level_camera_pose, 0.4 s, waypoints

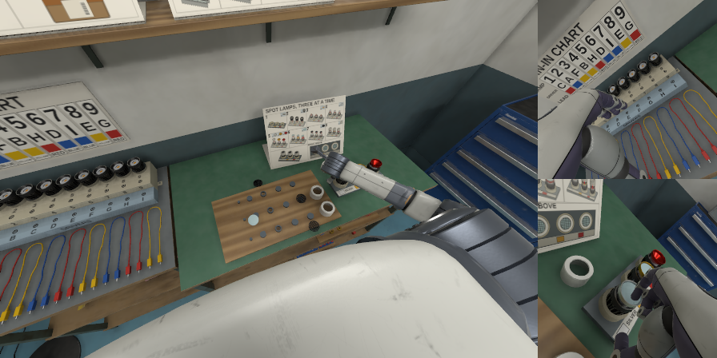R 297 639 460, 4 100 6, 79 -7 61, 30, tips 16 16 107, 16 79 108, 6 43 74, -10 40 66, -21 39 60. L -571 345 89, 0 100 0, 37 0 -93, 96, tips 15 12 123, 21 -106 124, 4 -106 125, -13 -107 122, -28 -104 102. Base. Head -22 55. Camera 746, 0 82 57, 100 0 0
R574660365504600506579493561030t500500500i500500500m500500500r500500500l500500500 L357586272500600500537500407096t500500500i500500500m500500500r500500500l500500500 B500500500 E500500

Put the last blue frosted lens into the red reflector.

R551661355508599508541490590030r499500500l500500499
